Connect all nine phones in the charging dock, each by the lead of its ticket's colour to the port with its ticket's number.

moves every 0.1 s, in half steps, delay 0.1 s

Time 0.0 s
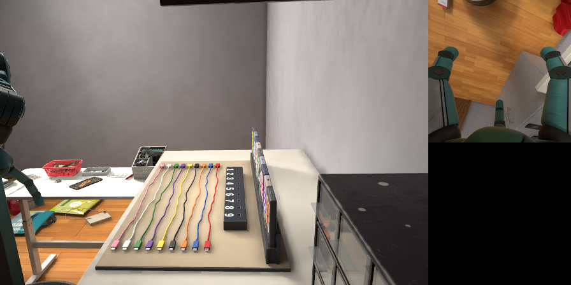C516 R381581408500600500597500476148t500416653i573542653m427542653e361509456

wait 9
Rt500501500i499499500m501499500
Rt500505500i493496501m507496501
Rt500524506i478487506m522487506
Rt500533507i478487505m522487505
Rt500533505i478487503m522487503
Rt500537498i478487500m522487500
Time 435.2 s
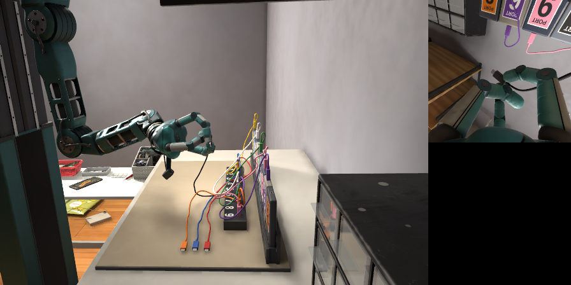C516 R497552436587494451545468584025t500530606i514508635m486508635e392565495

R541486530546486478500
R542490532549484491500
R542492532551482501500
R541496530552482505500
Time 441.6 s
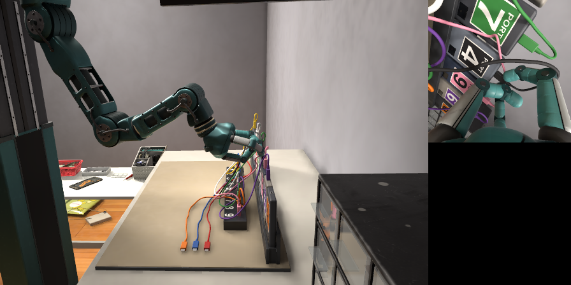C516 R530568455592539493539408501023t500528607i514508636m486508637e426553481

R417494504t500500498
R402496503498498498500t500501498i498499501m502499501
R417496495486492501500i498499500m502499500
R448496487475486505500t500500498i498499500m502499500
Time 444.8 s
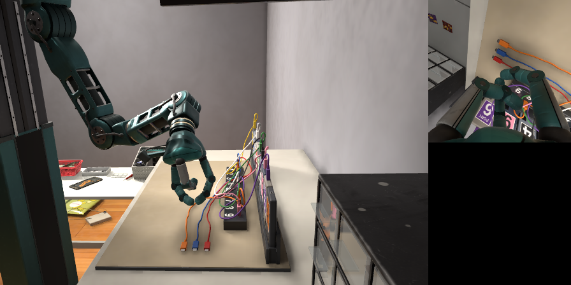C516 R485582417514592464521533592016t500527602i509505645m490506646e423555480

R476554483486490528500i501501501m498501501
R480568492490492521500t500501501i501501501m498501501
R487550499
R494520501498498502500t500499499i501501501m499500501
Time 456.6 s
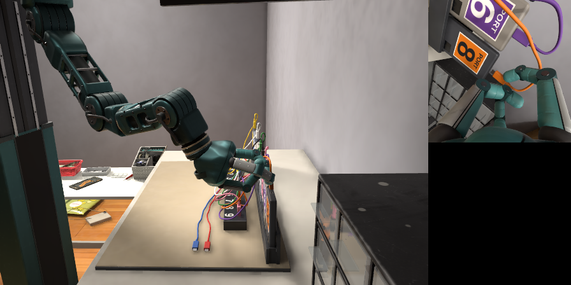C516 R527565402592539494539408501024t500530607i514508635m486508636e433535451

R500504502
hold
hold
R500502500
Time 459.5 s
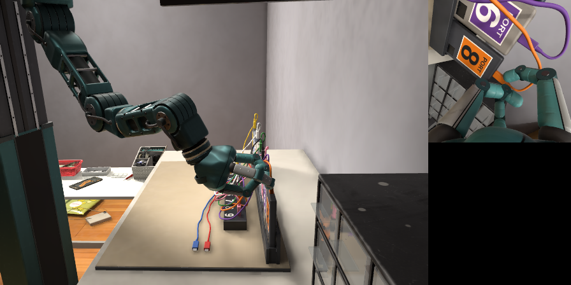C516 R527568402592539494539408501024t500529608i514508635m486508636e433535452

Ri501500500m499500500
Ri500500501m500500501
Ri499500500m501500500
Rt500499500
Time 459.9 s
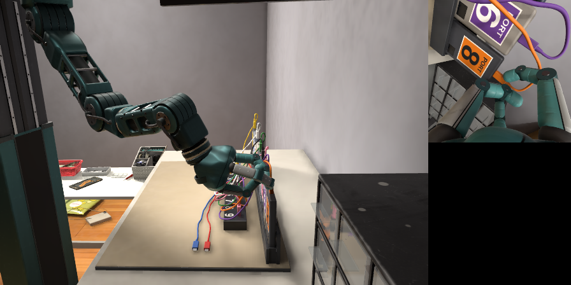C516 R527568402592539494539408501024t500528608i514508636m486508636e433535451

Ri499500500m501500500
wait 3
Rt500500499
Rt500501499
hold
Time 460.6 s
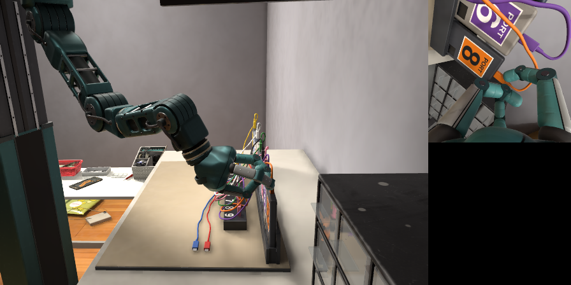C516 R527568402592539494539408501023t500528607i514508636m486508637e433535452

Rt500501498
Rt500500499
hold
hold
R478496501i498499501m502499501
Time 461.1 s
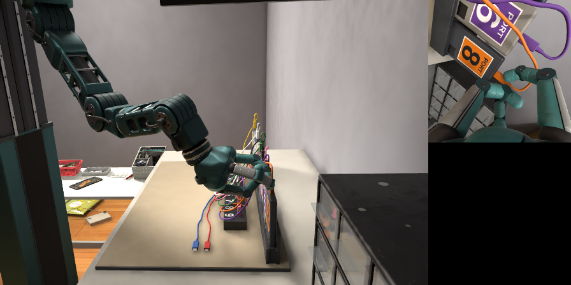C516 R527568402592539494539408501023t500528606i514508636m486508637e433535452

R451492502t500500499
R419494503
R405498506498498500500t500500499i498499501m502499501
R418502510489492504500t500500499i498499501m502499501
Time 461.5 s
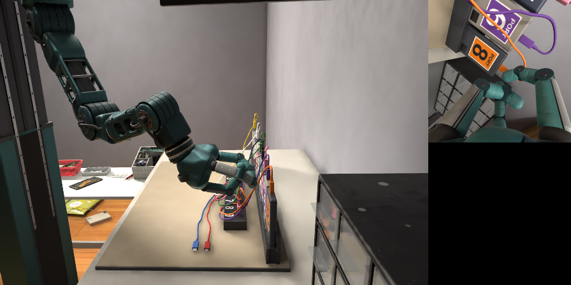C516 R515567403592539493539408501021t500528605i512507637m488507638e427541453

R446504514480484511500t500500498
R475508516475478516500t500500499i498499500m502499500
R489512515473478516500i498499500m502499500
R495512515471478517500t500499499i498499500m502499500
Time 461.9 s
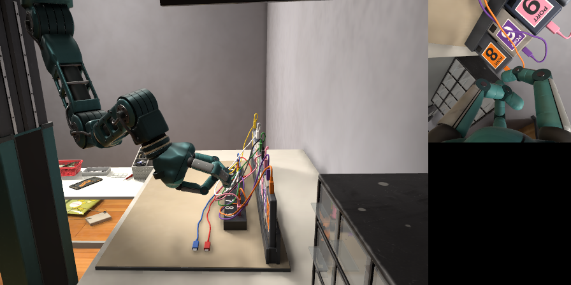C516 R505568406590544497544412515018t500528603i510506638m489506639e420547457

R493514516471480518500t500499500i498499501m502499501
R493514514474480520500i498499500m502499500
R495514513474480520500t500500499i498499501m502499501
R494514511474480520500i498499500m502499500
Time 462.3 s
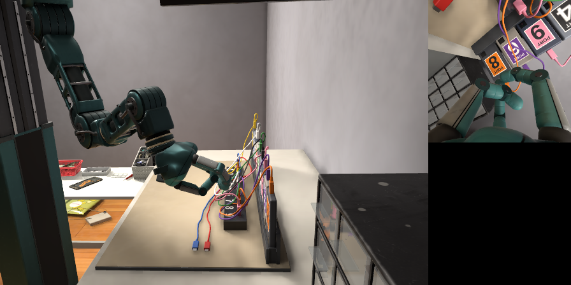C516 R504571409582557500552425541014t500527603i508505639m492505639e421548460

R494516511474480520500i498499500m502499500
R492516510474480522500i498499500m502499500
R492514510474480522500i498499500m502499500
R491514508474480522500t500501501i498499500m502499500
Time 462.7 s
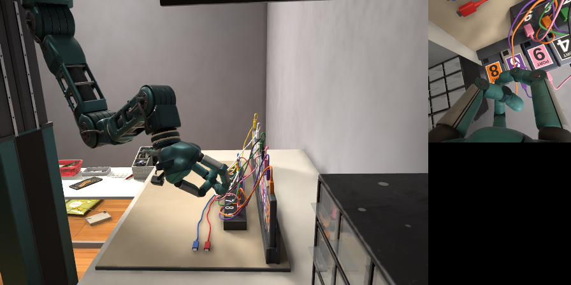C516 R502575411572569500554443561013t500528602i507504640m493504640e423549462

R491514508476480524500i498499501m502499501
R489512506476480524500t500500499i499499501
R489510504476482524500t500499500m501499501
R489512504475482526500i500500501m500500501
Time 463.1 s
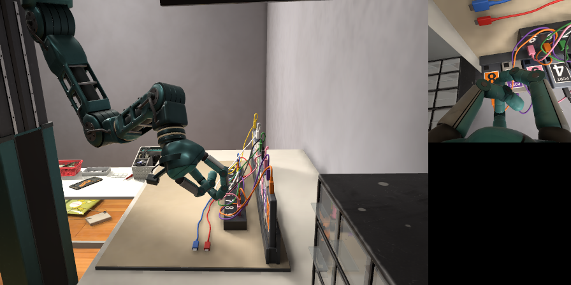C516 R499578413560580497552463577013t500528602i507504642m493504642e425549465

R489510504475482526500t500499499i500500501m500500501
R486508503477482525500i500500501m500500501
R486508503477484525500t500500499i500500501m500500501
R486508501477484527500i500500501m500500501
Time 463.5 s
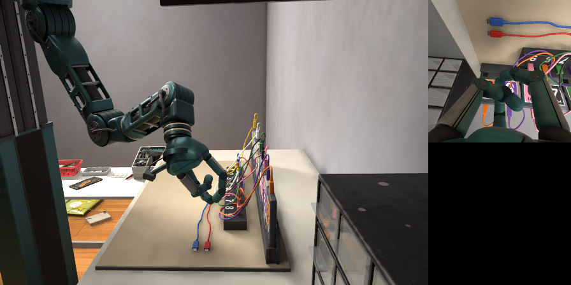C516 R497580413547588491547483587013t500527601i508504643m492504643e427549468

R486506501477484527500t500501501i500500501m499500501
R484506501477484527500t500501502i501500501m499501501
R484506501478486529500t500501502i501501501m499501501
R486506501478486529500i501501501m499500501
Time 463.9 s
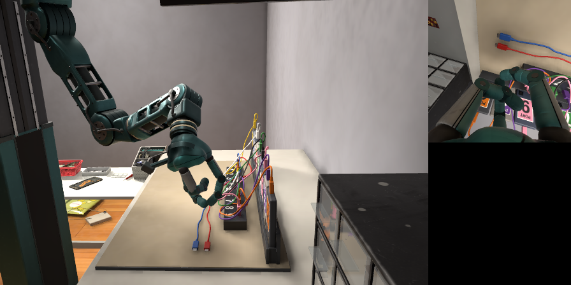C516 R493581413529593480536509593015t500528602i508505644m491505645e428550472

R486506501478486529500t500499499i501501501m499500501
R486508501480486529500t500499500i501500501m499500501
R486510501477486527500t500499500i501500501m499500501
R488518503477484527500t500500499i501500501m499500501
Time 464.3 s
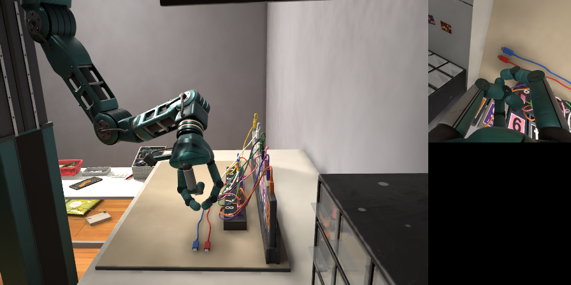C516 R489583413512594468523529593016t500528602i509505646m490506646e429550475

R486530503479486527500i501500501m499500501
R487550505485488524500i501500501m499500501
R487566507487490517500i501500501m499500501
R491550506494494510500t500500501i501500501m499500501
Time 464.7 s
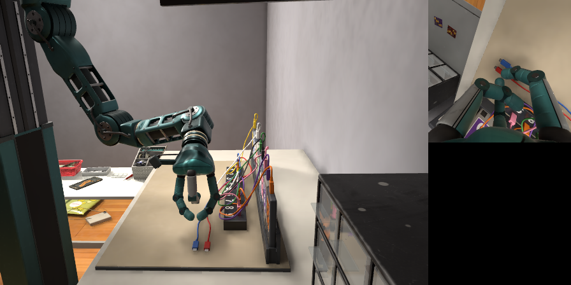C516 R486590413498590456507544590018t500528601i510506647m489506647e428552479

Rt500501502i501500501m499500501
Rt500501501i501500501m499500501
R500500500t500499499i501500501m499500501
R500504500t500500501i504502505m496502505
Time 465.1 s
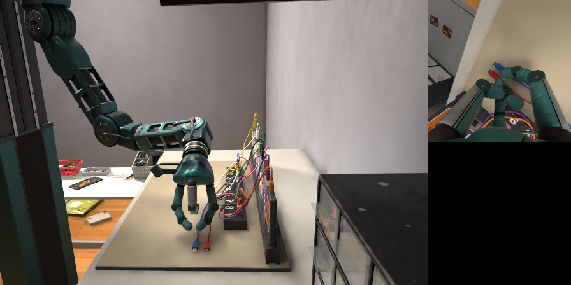C516 R486595414497589455505545589020t500529603i511507648m488507648e427553480

R500516500m496502504
R500528500t500501502i503502503
R500530500500498498500t500501502
R500522500
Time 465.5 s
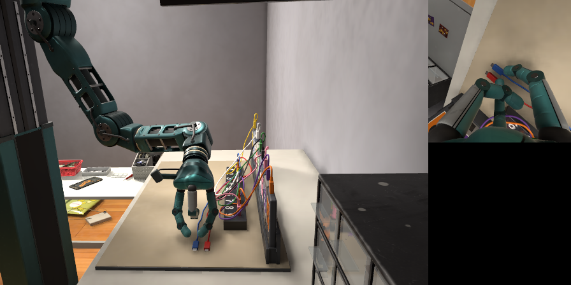C516 R486599414497589455505545589026t500529604i515509652m485509652e427553480

R500512500500500500500t500501502
R498504500
R492500500
R480500500
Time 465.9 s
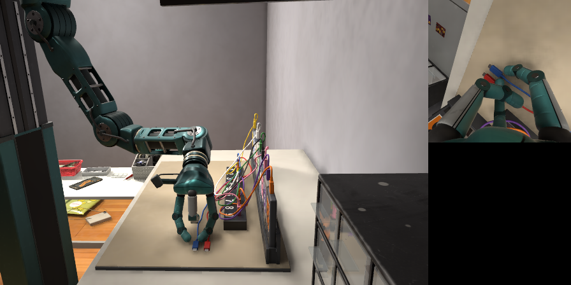C516 R485601414498589455505545589027t500530606i515509652m485509652e427553480

R474500502
R474500502
R474500502
R478498501
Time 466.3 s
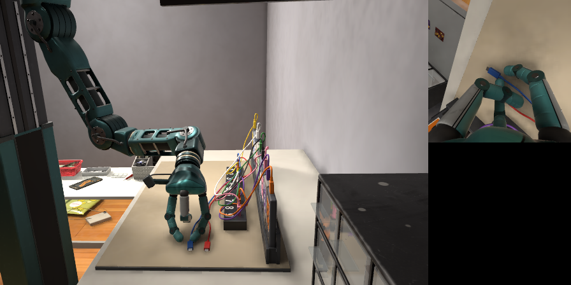C516 R481601414498589455505545589027t500530606i515509652m484509652e422555481

R487494499
R500486498
R510478500
R516472499
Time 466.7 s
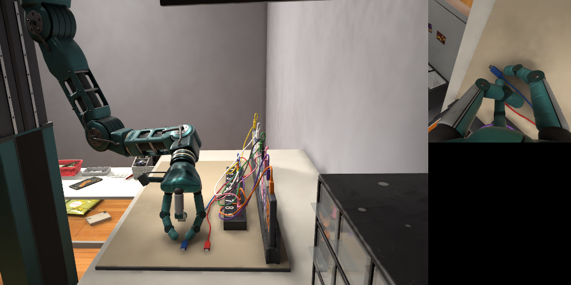C516 R478599414498589455505545589027t500530606i515509652m484509652e420557482

R514480499
hold
hold
hold
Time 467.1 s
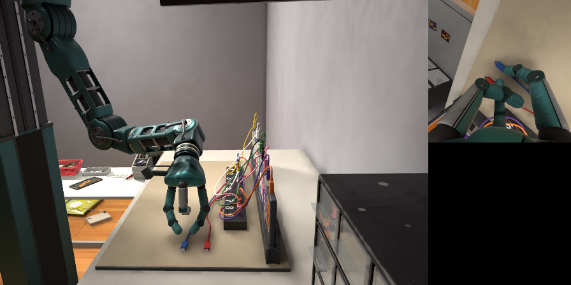C516 R481596414498589455505545589027t500530606i515509652m484509652e422555481

R499504494500502500500t500477520i505503487m495503487
R500508490500504500500t500449531
R499510486500506500500t500453526i505503489m495503489
R499508486500506500500t500471511i502501494m498501494
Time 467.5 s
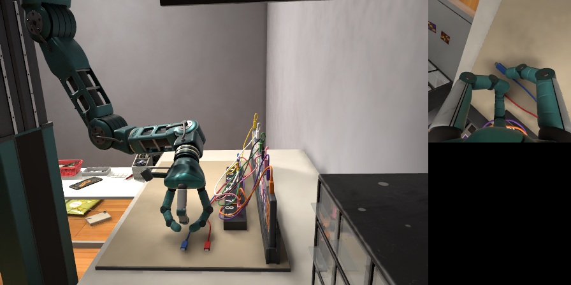C516 R480597412497589455506545589013t500497632i518510641m482510641e423555480

R499508486500506500500t500489503
R497510488t500496501
R498518492500504500500t500498500
R500524498
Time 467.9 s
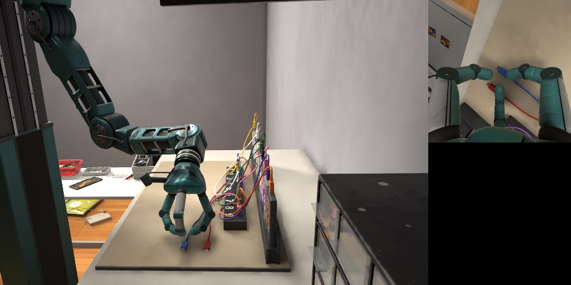C516 R480599410495589455509545589027t500478637i519511637m481511637e424554479

R502524500
R500522502
R500518500
R500514500
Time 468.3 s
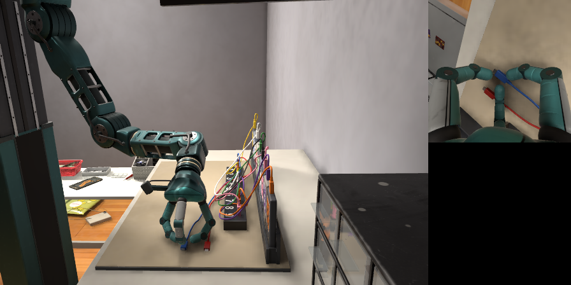C516 R480604410495589455510545589027t500478637i519511637m481511637e425553478

hold
R500504500
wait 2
Rt500506499i496497500m504497500
Rt500511499i491495500m509495500
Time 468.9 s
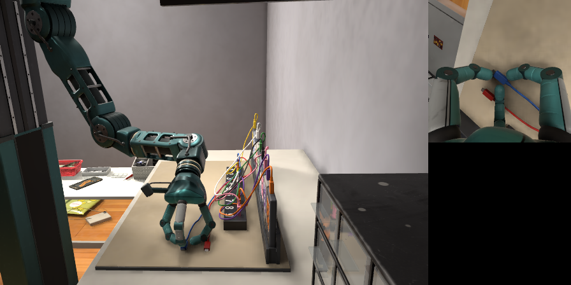C516 R480604410495589455510545589027t500478637i519511636m482511636e425553478

Rt500505497i494496496m506496496
Rt500510493i485492489m515492489
Rt500515488i478487479m522487479
Rt500516489i476486477m524486477
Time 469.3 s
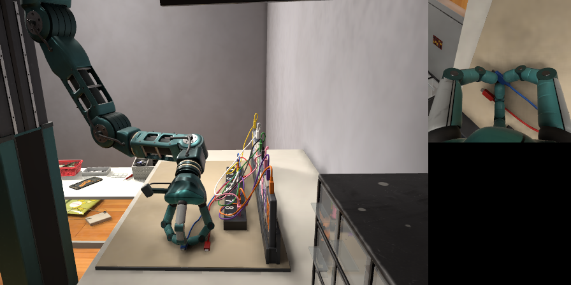C516 R480605410495589455510545589012t500489632i514508635m486508635e425553478

Rt500509495
Rt500501501
Rt500498503
Rt500498503i477487478m523487478
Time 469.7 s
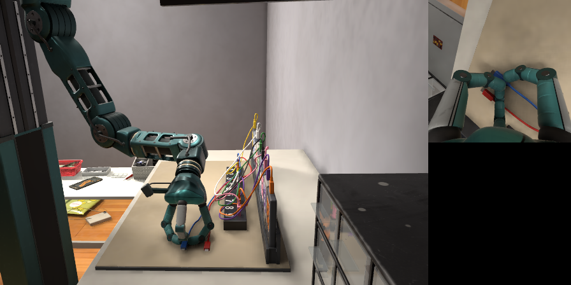C516 R480605410495589455510545589005t500501625i514508636m486508635e425553478

Ri477487479m522487479
Rt500499501i478487480m522487480
Ri479488481m521488481
Rt500499501m521488482
Rt500499500i480488482
Rm520488482
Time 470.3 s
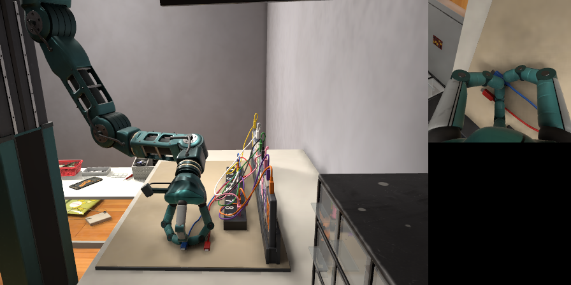C516 R480605410495589455510545589005t500499628i514508636m486508635e425553478

hold
hold
Rt500501499i478487480m522488480
hold
hold
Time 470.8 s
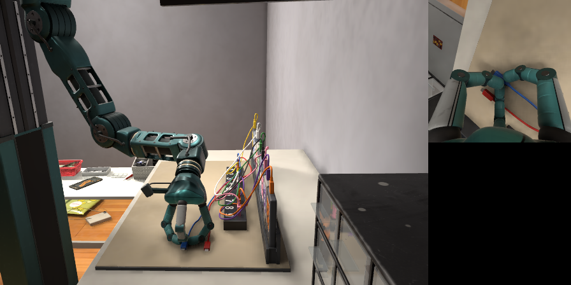C516 R480605410495589455510545589005t500498627i514508636m486508635e425553478

hold
hold
Rt500500501
Rt500499501m521488481
Ri479488481
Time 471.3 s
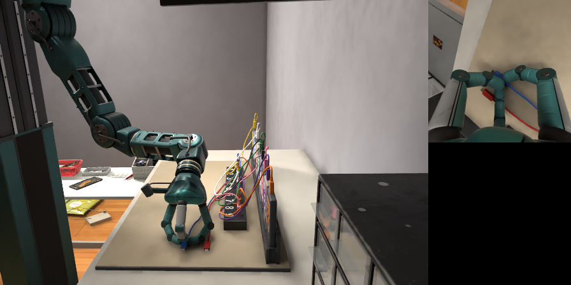C516 R480605410495589455510545589005t500499627i514508636m486508635e425553478

hold
Rm520488482
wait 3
Rm521488481
hold
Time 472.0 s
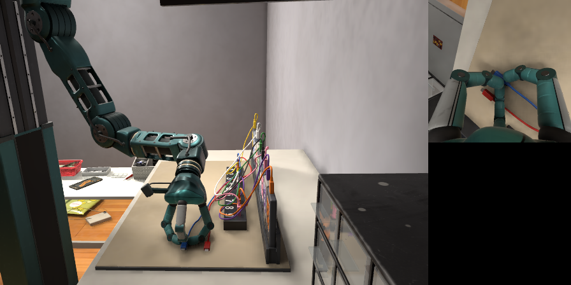C516 R480605410495589455510545589006t500498628i514508636m486508635e425553478

hold
hold
hold
hold
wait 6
